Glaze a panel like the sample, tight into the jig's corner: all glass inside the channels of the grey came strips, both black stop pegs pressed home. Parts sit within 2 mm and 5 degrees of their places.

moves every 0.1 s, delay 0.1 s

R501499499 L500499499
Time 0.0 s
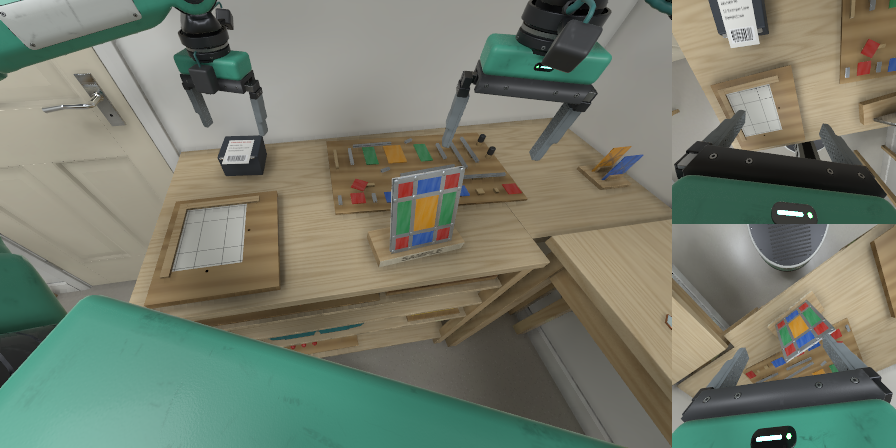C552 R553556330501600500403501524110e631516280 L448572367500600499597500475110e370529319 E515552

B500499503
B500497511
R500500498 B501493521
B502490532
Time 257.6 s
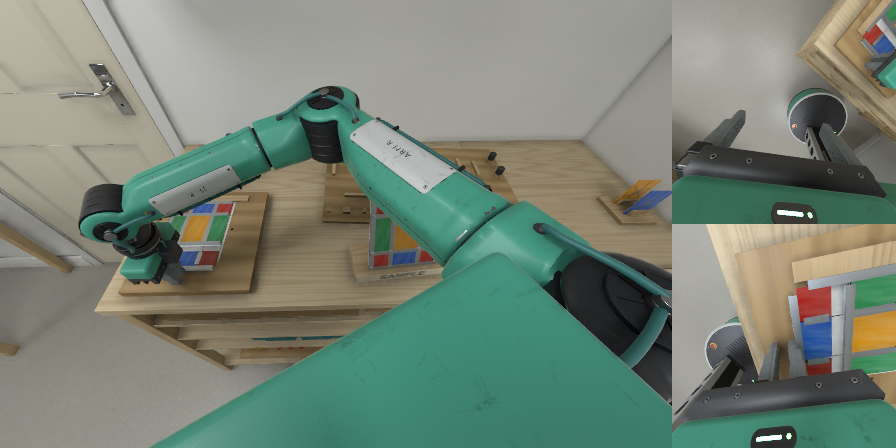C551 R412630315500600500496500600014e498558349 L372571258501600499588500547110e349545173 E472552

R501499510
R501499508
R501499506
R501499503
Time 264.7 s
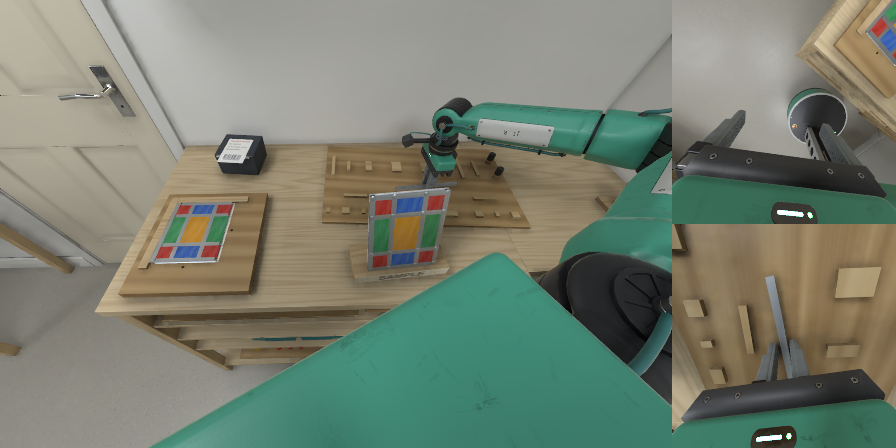C551 R566634393500600500488500599018e630556328 L372572258501600499588500547110e348546173 E472552

hold
hold
hold
R501499499
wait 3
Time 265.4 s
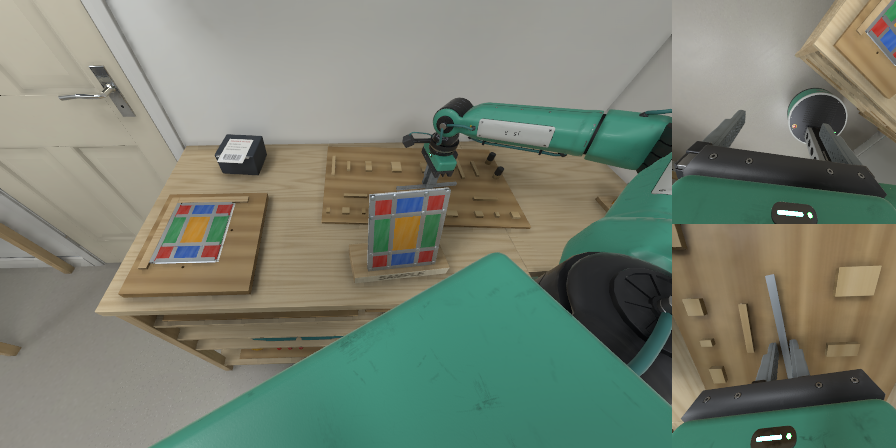C551 R566634393500600500488500599018e630556328 L372572258501600499588500547110e348546173 E472552

R500499499500499500482
hold
R500499499500500500500
hold
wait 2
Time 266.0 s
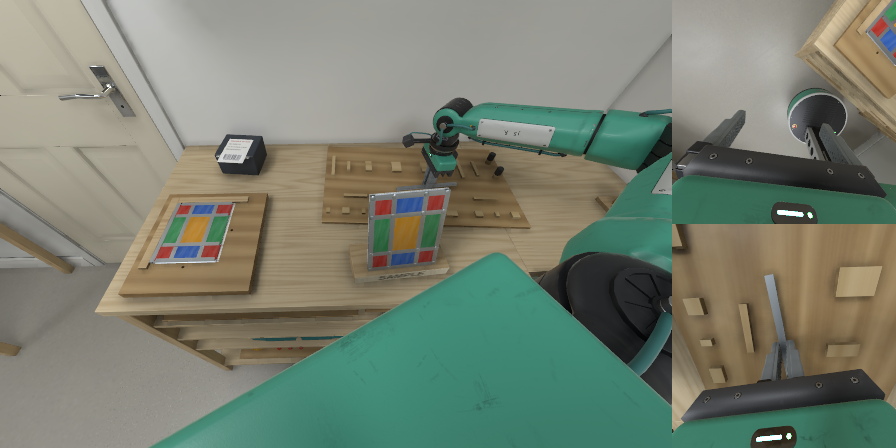C551 R566634393500600500487500599009e630556328 L372572258501600499588500547110e348546173 E472552

R500488499
R499476499
R494466498500496500500
R487461495500492500500
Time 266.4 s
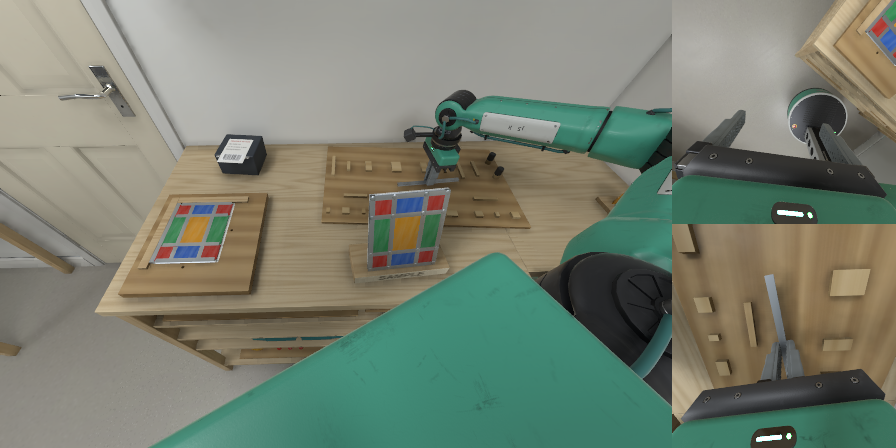C551 R566627393500600500487500599009e631555327 L372572258501600499588500547110e348546173 E472552

R477464492500488500500
R468470489500487500500
R459481487500486500500
R454491485500486500500e479492522
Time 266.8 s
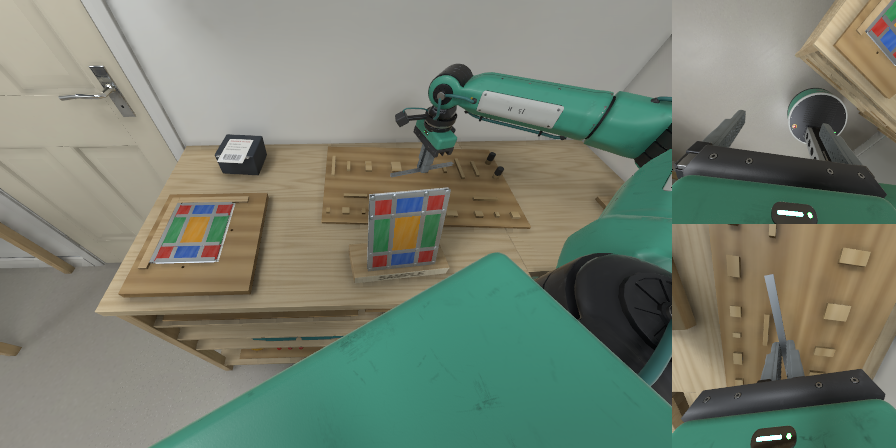C551 R555614390500600501470499595009e629554330 L372572258501600499588500547110e348546173 E472552

R450498483500486500500
R448499482500487500500
R448499482500487500500
R448499482500486501500
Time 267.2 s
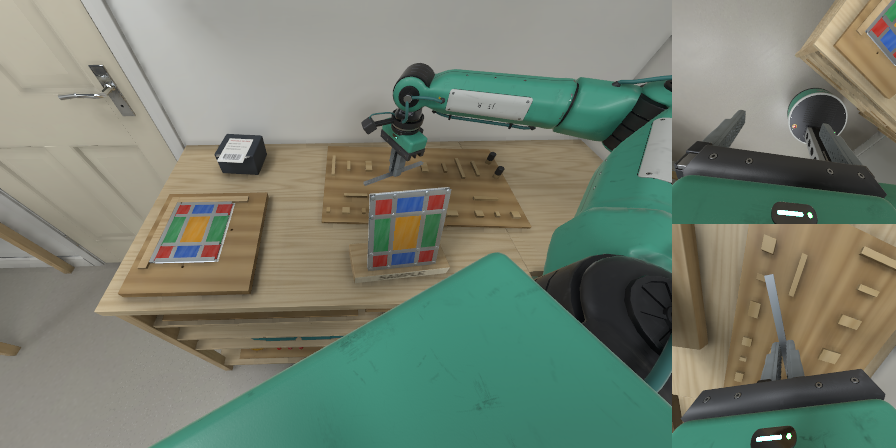C551 R531613382501600501450500586009e616550342 L372572258501600499588500547110e348545173 E472552

R448499482500486501500
R448499482500486500500e459493527
R448499482500486500500
R448499482500486501500
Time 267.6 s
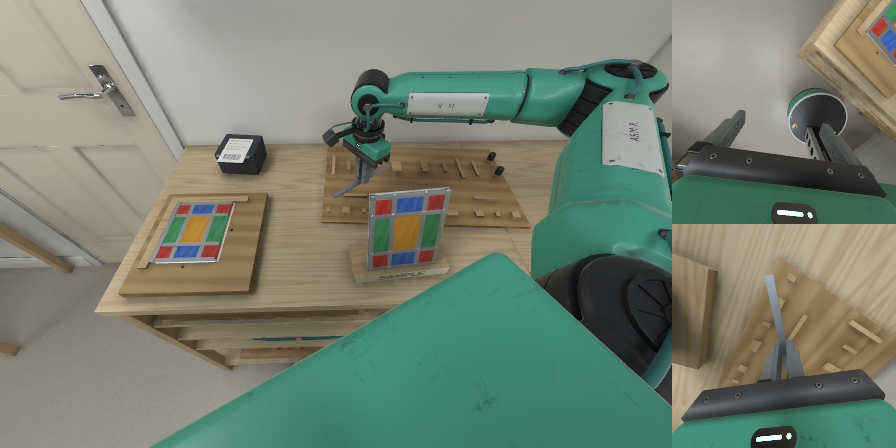C551 R512613375501600501435500576009e605549350 L372572258501600499588500547110e348546173 E472552

R448499482500486501500
R449499483500487500500
R449499483500487500500e451495517
R449499482500486501500
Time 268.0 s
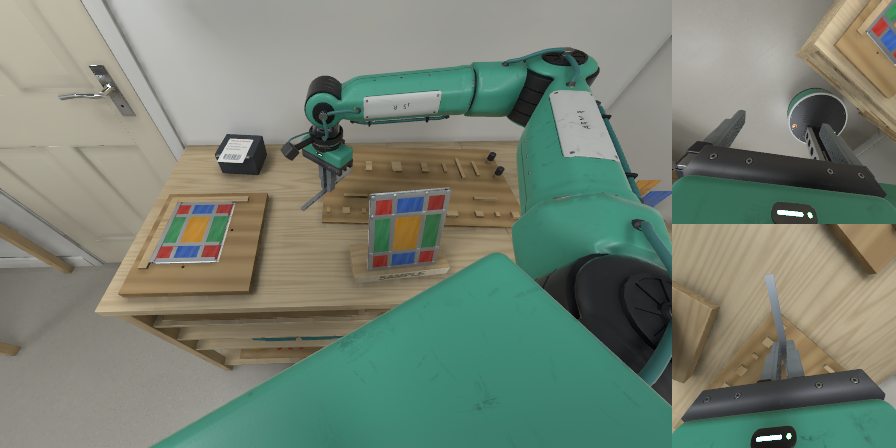C551 R490613368501600501421500562009e586548360 L372572257501600499588500547110e348546173 E472552

R448499482500486501500
R448499482500486501500
R448499483500486501500
R449499483500486500500
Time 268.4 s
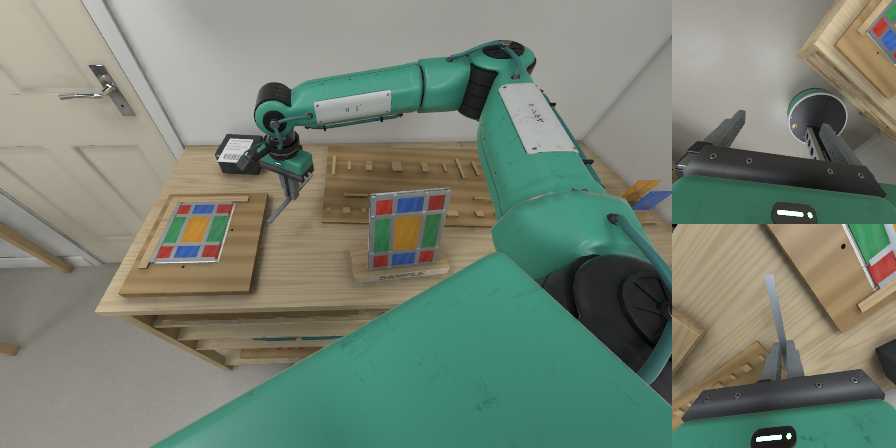C551 R468613361500600500410500544009e564547365 L372572257501600499588500547110e348546173 E472552

R450499483500487500500e446499500
R450500483500487501500e446500497
R453507484500486501500e451505495
R458516485500486501500
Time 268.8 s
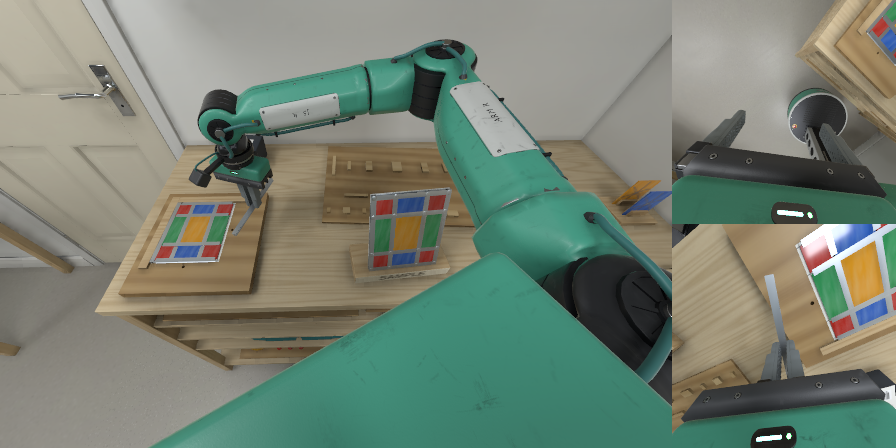C551 R447613354500600500403500526009e542547365 L372572257501600499588500547110e349546173 E472552

R468523489500486501500
R478525492501486501500
R488520495501487501500
R495513497500488500500
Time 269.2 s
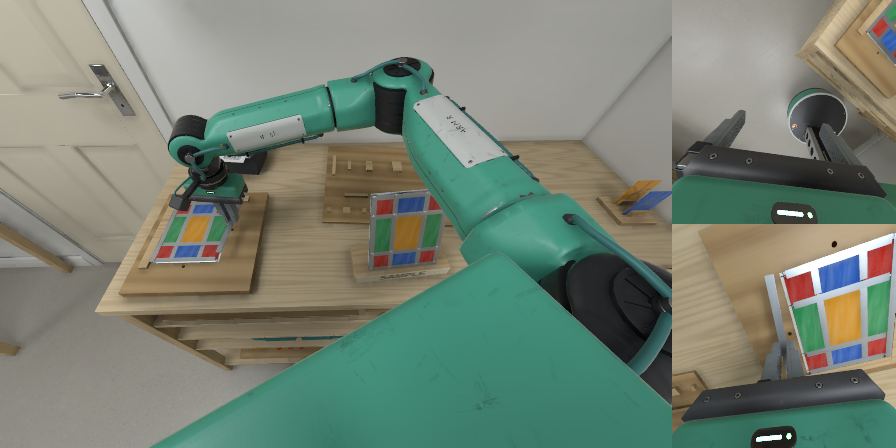C551 R434623349500600500400500503009e526553362 L372572257501600499588500547110e349545173 E472552

R499506499500492500500
hold
hold
hold
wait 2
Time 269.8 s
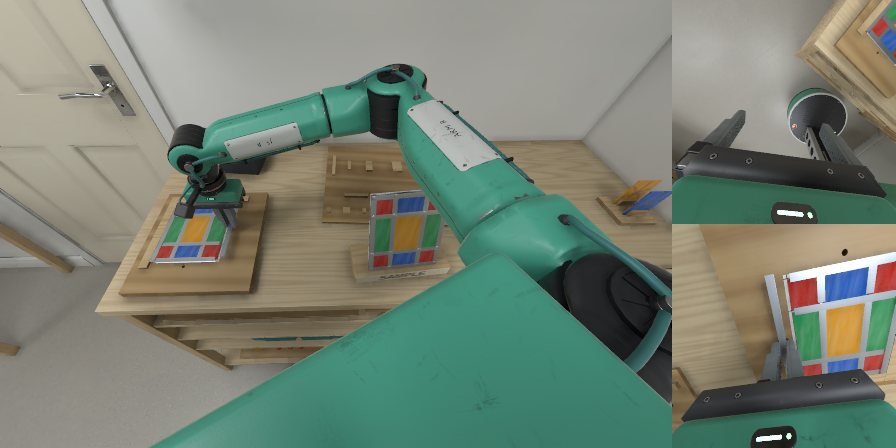C551 R433625349500600500400500496009e525554362 L372572257501600499588500547110e349545173 E472552

R502498500
hold
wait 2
R501505498
R502510497
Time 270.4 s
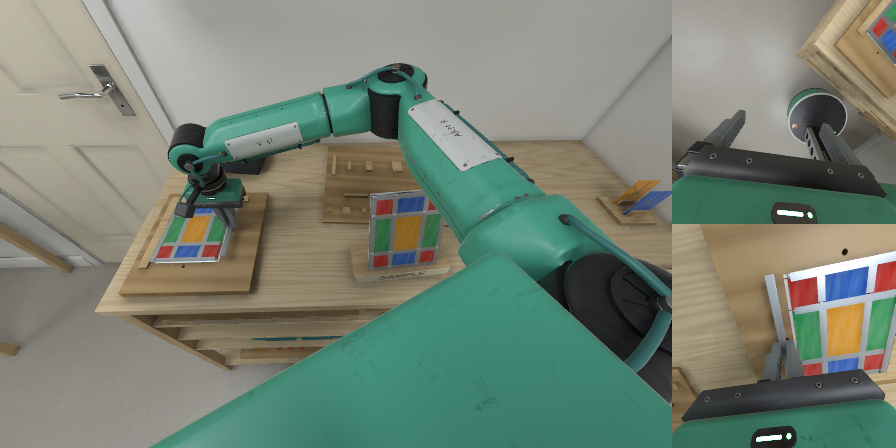C551 R433626349500600500400500496009e525555362 L372572257501600499588500547110e349545173 E472552

R502512498
R501509500
R501506502
R501502503
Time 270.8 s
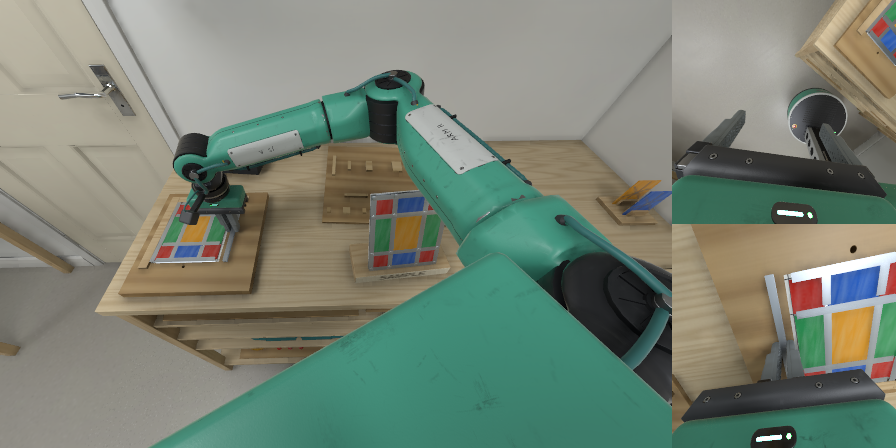C551 R433630349500600500400500496009e525557362 L372572257501600499588500547110e349545173 E472552

hold
hold
hold
R501499500
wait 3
R501499500500500500510
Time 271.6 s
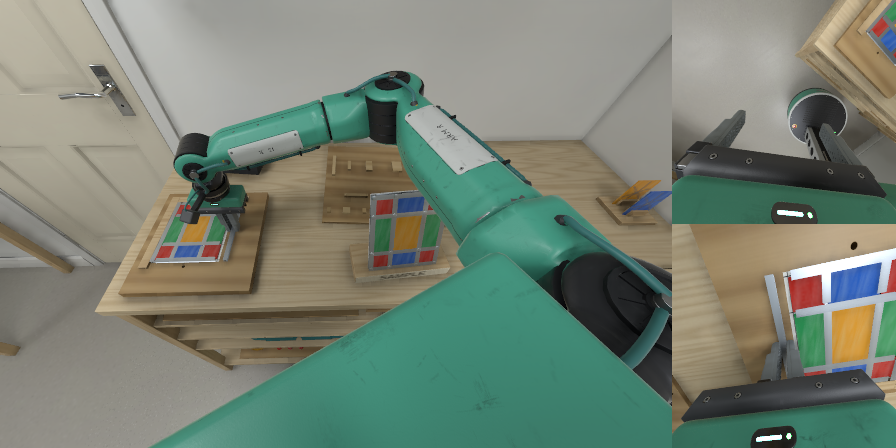C551 R433630349500600500400500496009e525557362 L372572257501600499588500547110e349545173 E472552

R501499500500500500505
hold
hold
R502497499
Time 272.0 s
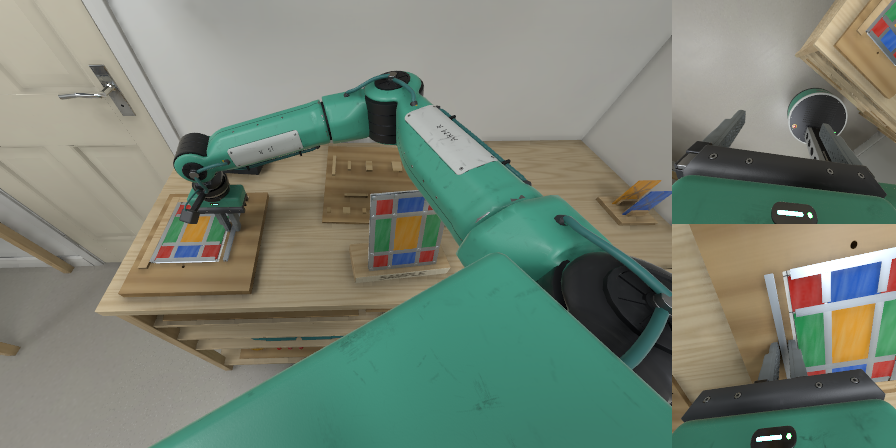C551 R433630349500600500400500496014e525557362 L372572257501600499588500547110e349545173 E472552

R503493499
R507490500
R514493500
R518498499
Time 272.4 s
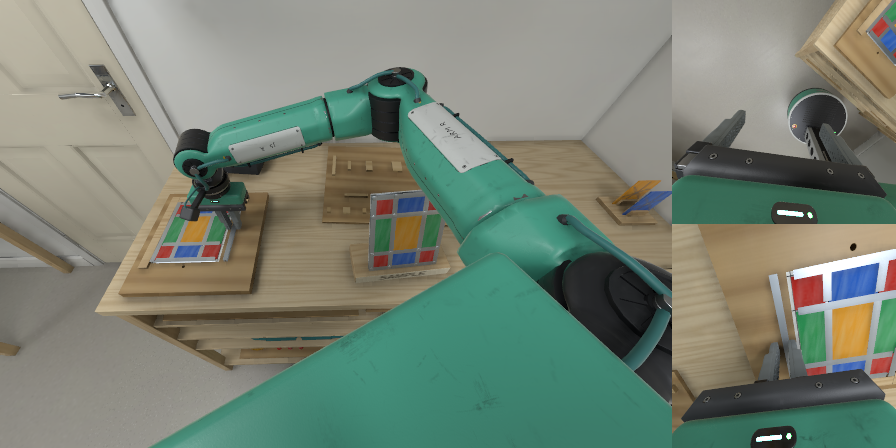C551 R436627350500600500400500496014e528555363 L372572257501600499588500547110e349545173 E472552

R515504498
R508507499
R501507499
R495504499
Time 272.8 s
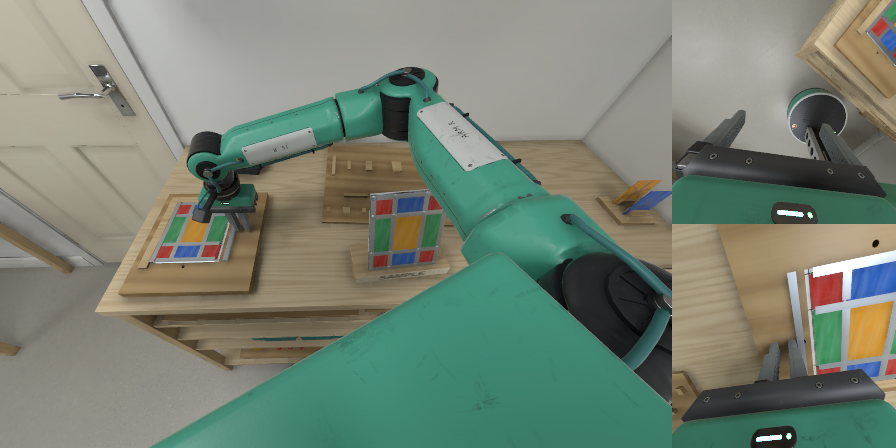C551 R439630349500600500400500496014e530557363 L372572257501600499588500547110e348546173 E472552

R491501499
R490499499
R492499500
R494499500
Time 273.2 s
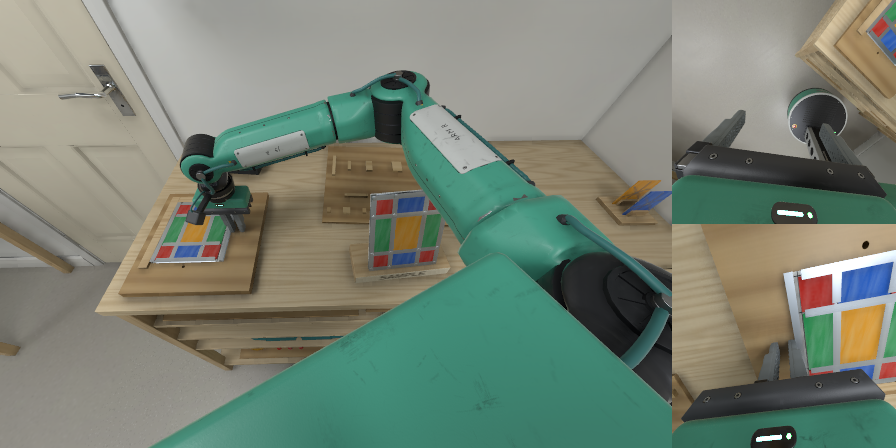C551 R435630349500600500400500496014e526557362 L372572257501600499588500547110e349546173 E472552

R495499499
R496499499
hold
R501499500
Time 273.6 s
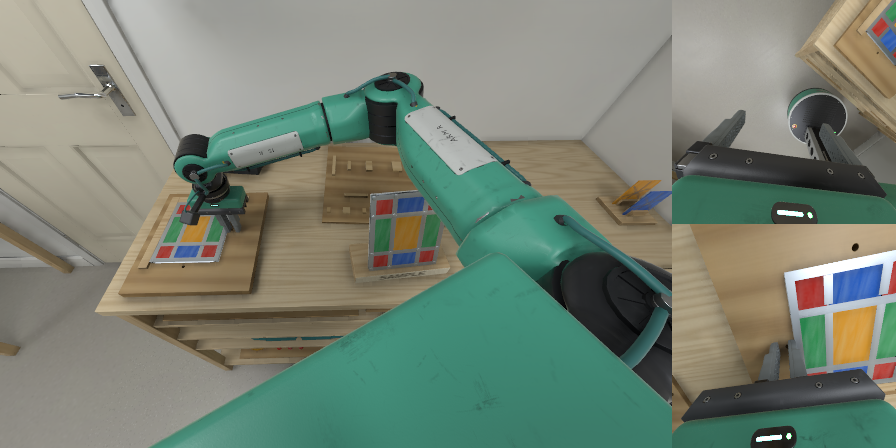C551 R433630349500600500400500496013e525557362 L372572257501600499588500547110e349545173 E472552

R504498500
R507495500
R506490500
R504487500
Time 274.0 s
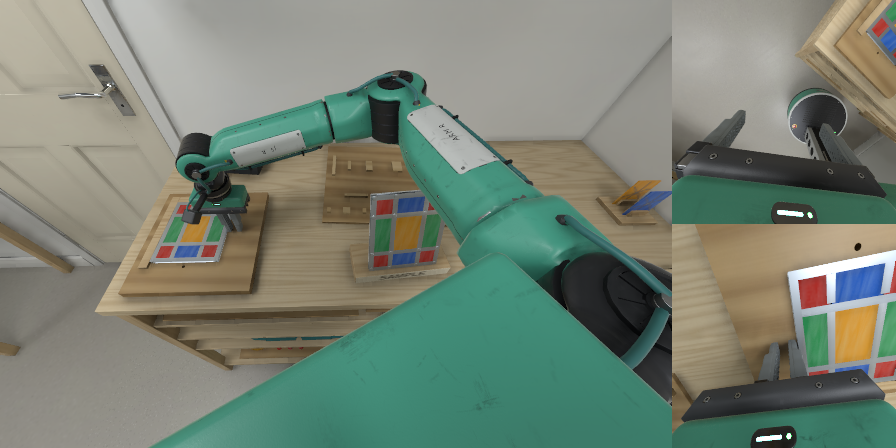C551 R435629349500600500400500496014e526557362 L372572257501600499588500547110e349545173 E472552

R502488499
R502492499
hold
hold
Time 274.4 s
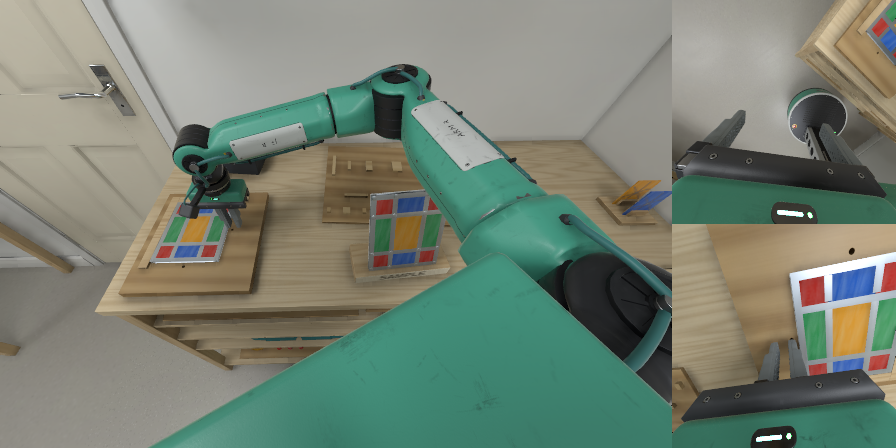C551 R435625349500600500400500496014e527555362 L372572257501600499588500547110e349545173 E472552

R501499500
hold
R505496500500501500520
R514490503500506500500
R525482507500510501500
R537475511500512501500
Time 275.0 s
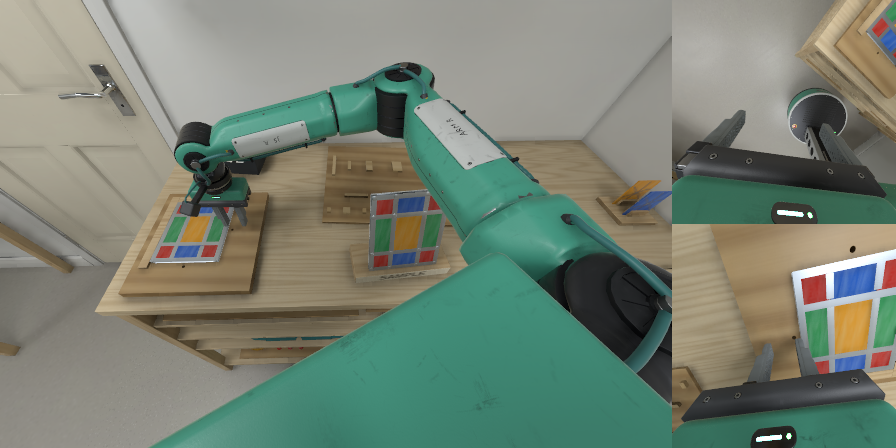C551 R438624349500600500400500500034e529554363 L372572257501600499588500547110e349545173 E472552

R547474512500512500500
R552479514500512500500
R555487515499512500500e553490501
R556495515499512499500
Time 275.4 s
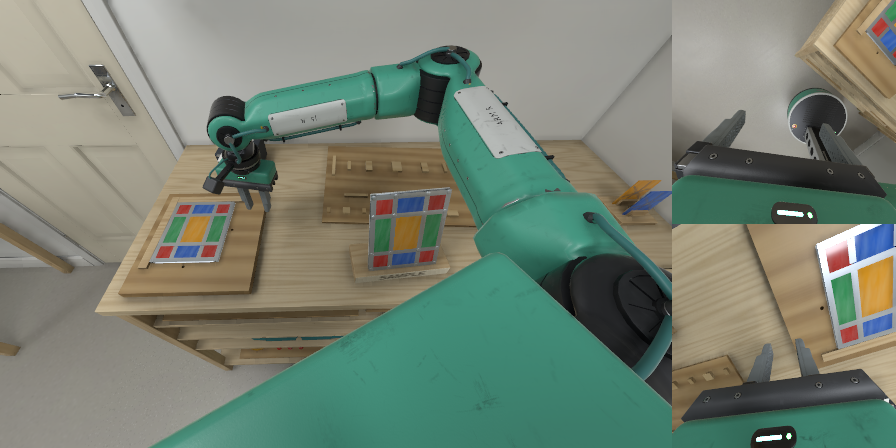C551 R455614355499600501401499517034e548549365 L372572257501600499588500547110e348546173 E472552

R557498515500512499500
R557500515500512499500
R557499516500512500500
R556500516500512500500
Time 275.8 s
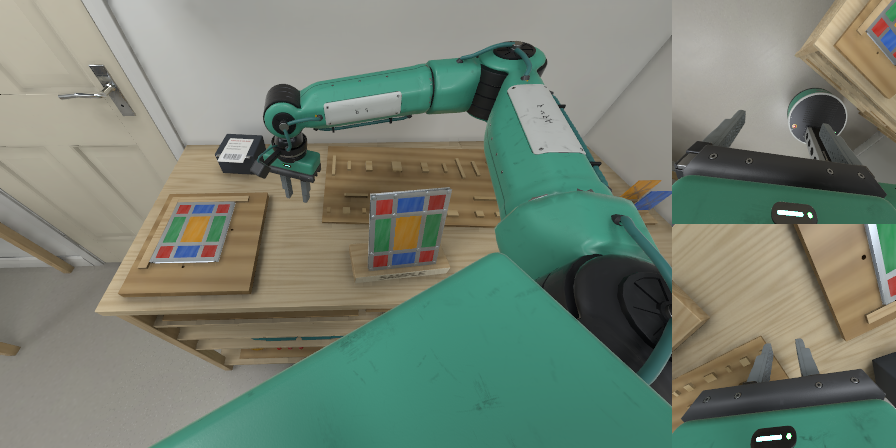C551 R478613361500600500406500534034e571547364 L372572257501600499588500547110e348546173 E472552

R556500515500512500500e550500483
R556500515500512499500
R556498515500512499500
R556499515500512500500
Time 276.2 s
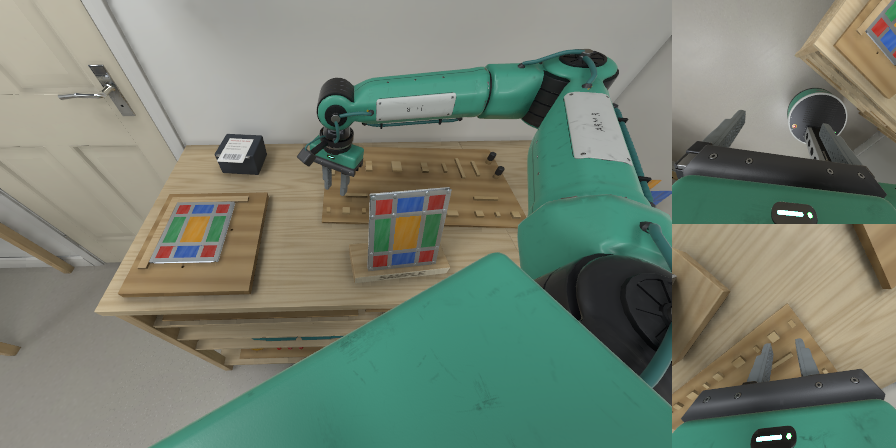C551 R501613368500600500413499550034e594548356 L372572257501600499588500547110e348546173 E472552

R557499516500512500500
R557500515500512499500
R556500515500512499500
R555500515500512500500e533502471
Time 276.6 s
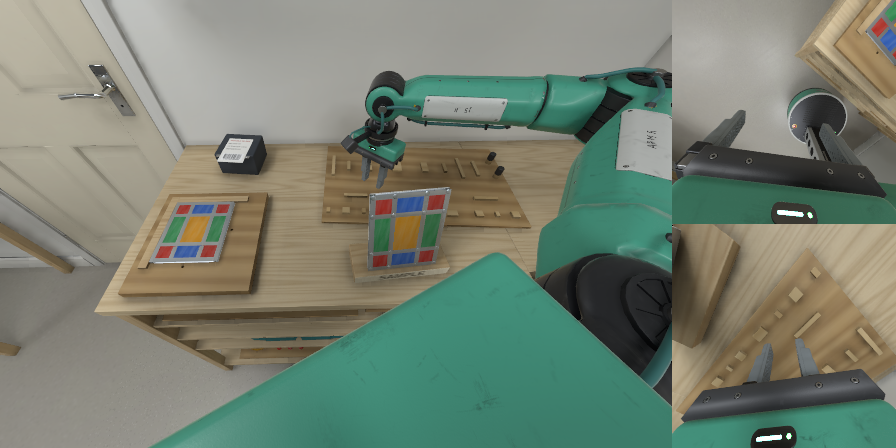C551 R524613375500600500423500564034e613551345 L372572257501600499588500547110e348546173 E472552

R556499515500511500500
R556499515500511500500
R556499515500512499500
R556499515500512499500
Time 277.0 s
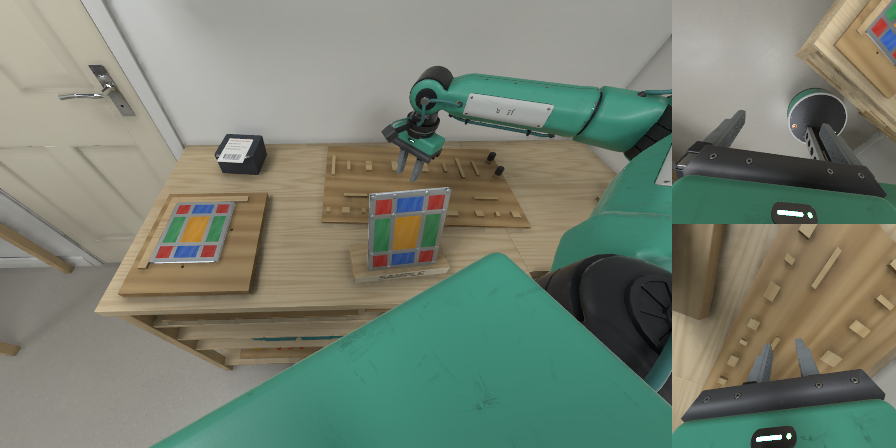C551 R547613382499600500435499576034e627552332 L372572258501600499588500547110e348546173 E472552

R556499515500512499500
R555500515500512500500
R555499515501512500500
R556499515501512499500
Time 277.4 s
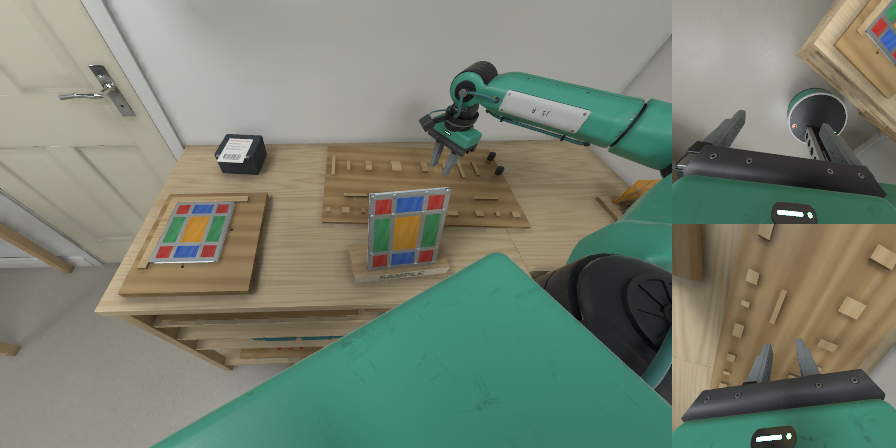C551 R570613389499600500450500586034e635555321 L372572258501600499588500547110e348545173 E472552

R556499514500512499500
R555500515500512499500
R555501515500512500500
R554504515500512500500
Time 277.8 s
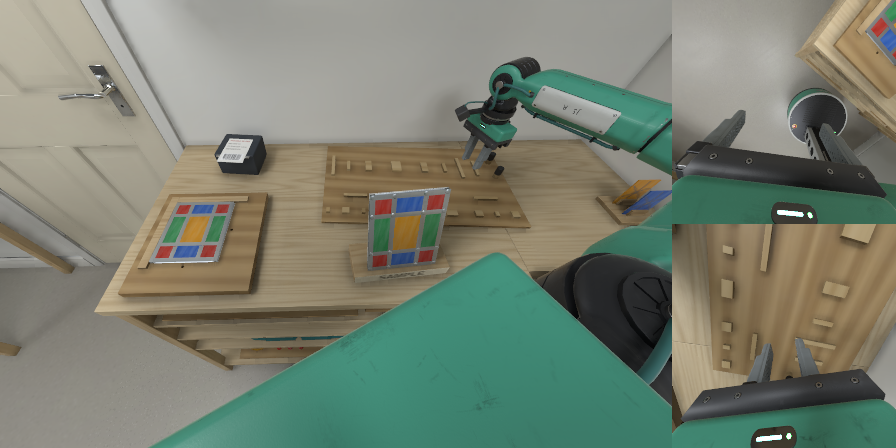C551 R594613396500600500466500594034e639556314 L371572258501600499588500547110e348545173 E472552

R552506513501512499500
R544507511501512499500
R535506509501512499500
R523504506500512500500
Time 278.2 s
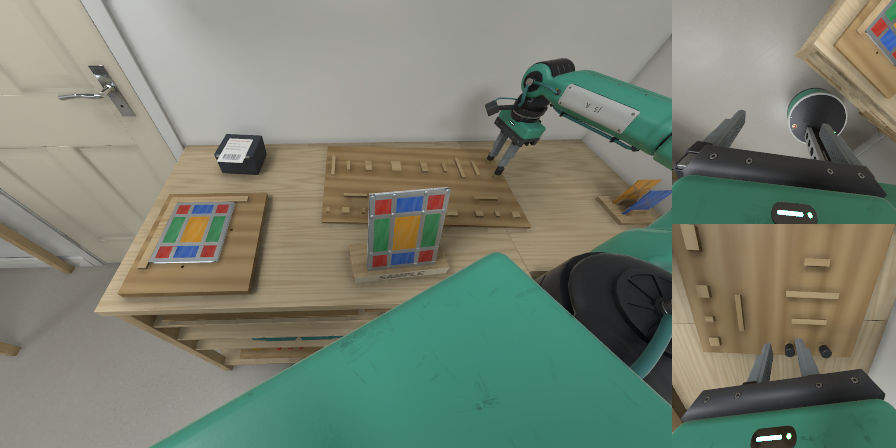C551 R615616402500600500483500598034e640556312 L371571258501600499588500547110e348545173 E472552

R513502503500510500500
R505501501
hold
hold
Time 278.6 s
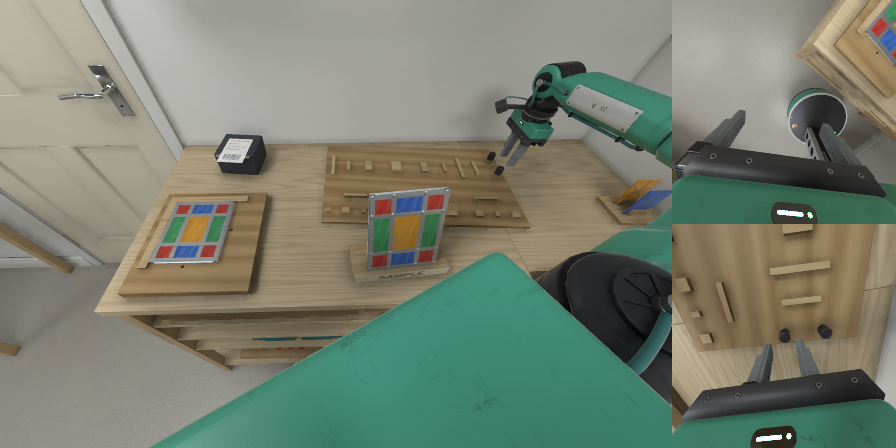C551 R622618404499600500496500600034e640556312 L371572258501600499588500547110e348545173 E472552

R500498499
hold
hold
R499498498
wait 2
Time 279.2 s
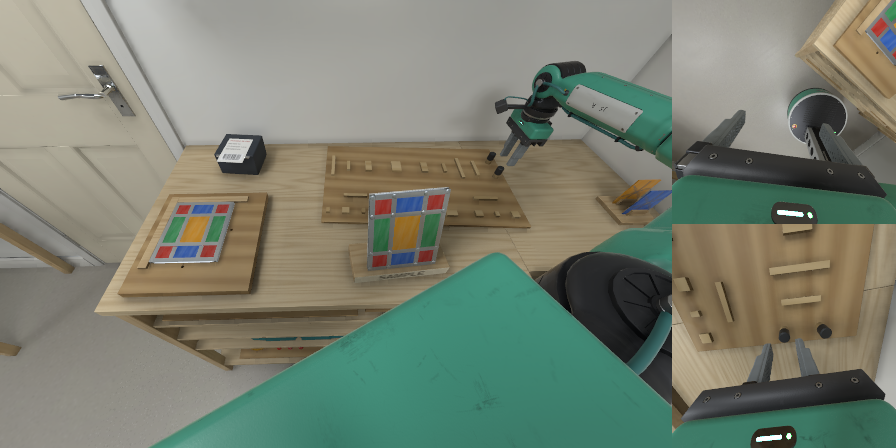C551 R621617404500600500496500600034e640556312 L371572258501600499588500547110e348545173 E472552

hold
R499507499
R499515500500501499500
R500519500
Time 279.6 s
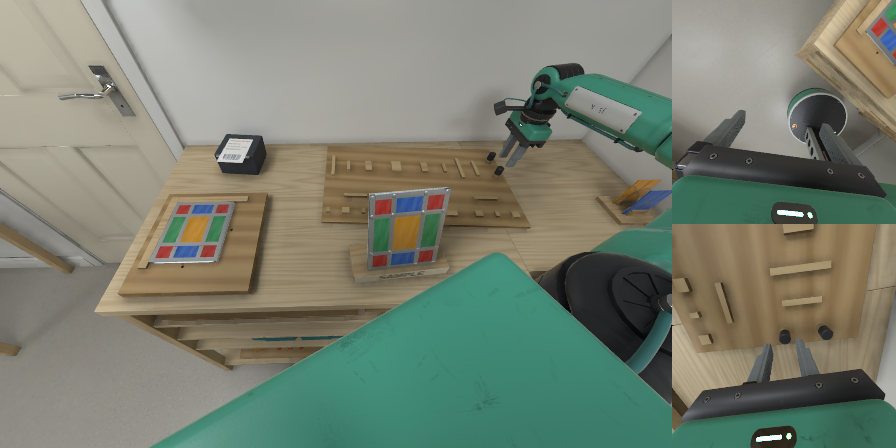C551 R621620404500600500496500600034e640556312 L371572258501600499588500547110e348545173 E472552

R500518500
R500516499
R500512499
hold
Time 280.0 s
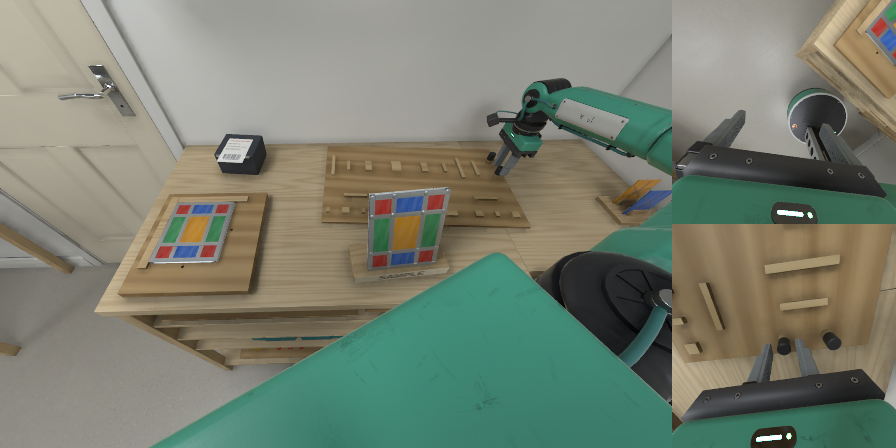C551 R621628404500600500497500600034e639556314 L371572258501600499588500547110e348545173 E472552

hold
hold
R500499499500500500466
hold
hold
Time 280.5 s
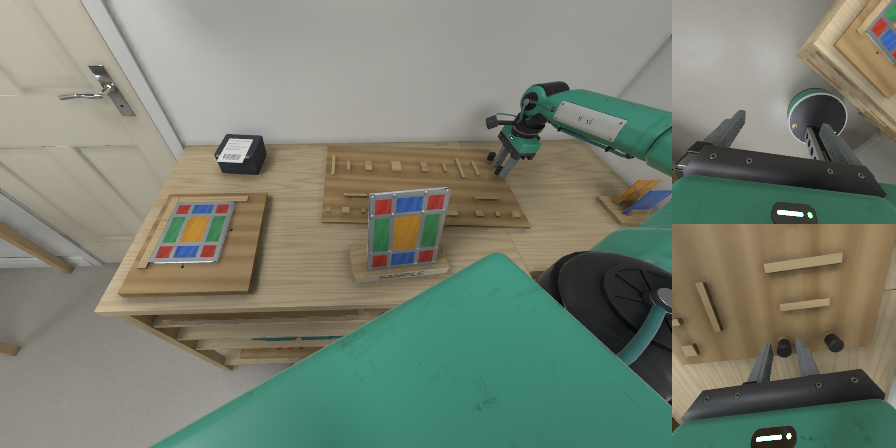C551 R621628404500600500497500600028e639556314 L371572258501600499588500547110e348545173 E472552

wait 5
R499500499
hold
hold
hold
R500489499
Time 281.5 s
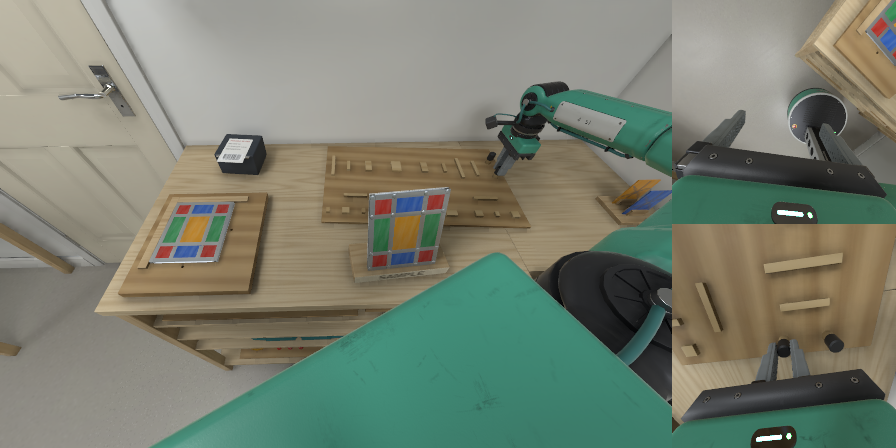C551 R621628404501600500497500600019e639556314 L371572258501600499588500547110e348545173 E472552

R498478498
R493471497
R486471494
R473470491
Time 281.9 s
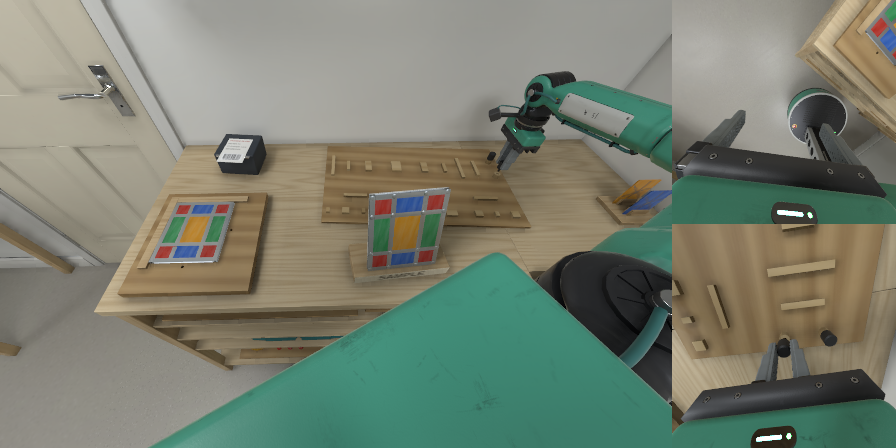C551 R619620404500600500497500600019e640555313 L371571258501600499588500547110e348545173 E472552

R462472489
R453478486
R449485485
R447492484500500501500
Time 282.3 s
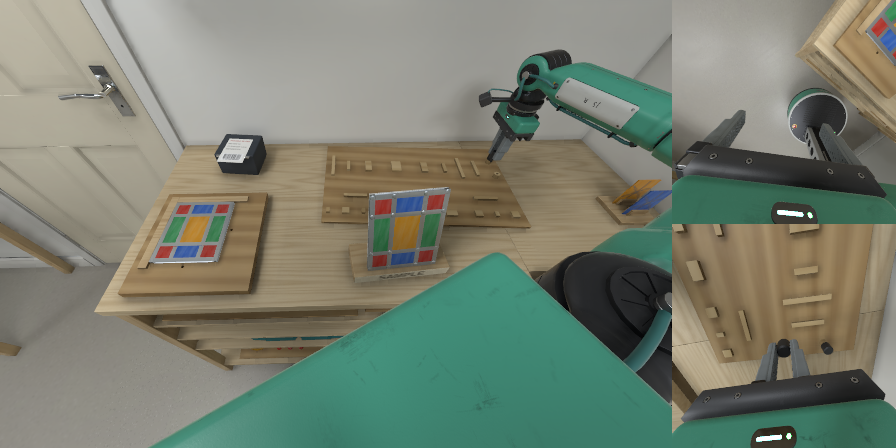C551 R606610400501600500497500600019e640555313 L371572258501600499588500547110e348545173 E472552

R446497484
R446499484
R445499484
R445499483
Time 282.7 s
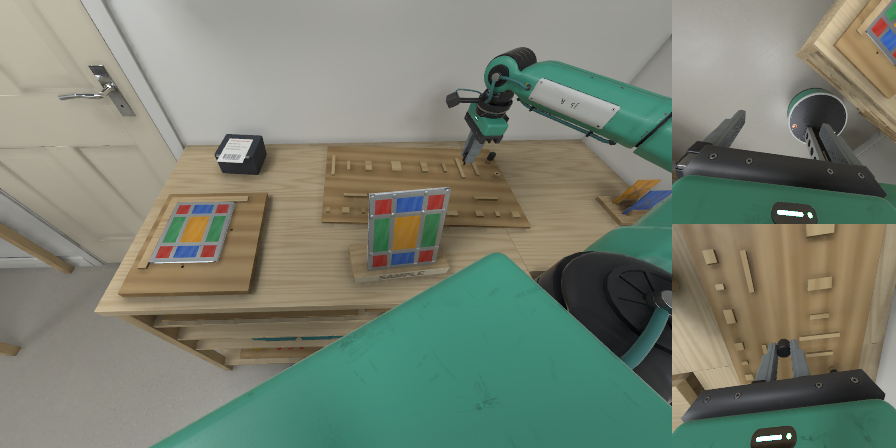C551 R583609393500600500497500600019e638555317 L371572258501600499588500547110e348545173 E472552

R445499483
R446500484e483496524 Le500501501
R446500484
R446498484
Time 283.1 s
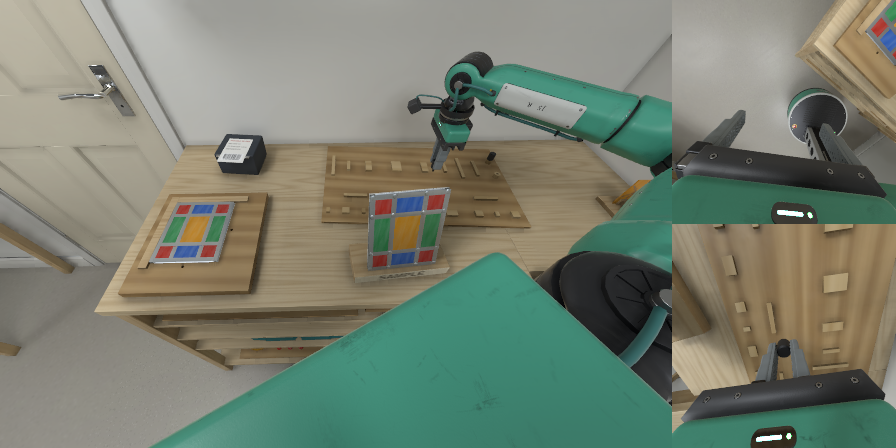C551 R558609386501600500497500600019e630554329 L372572258501600499588500547110e348546173 E472552

R446499483
R446499484
R446499484
R446499484e465497530
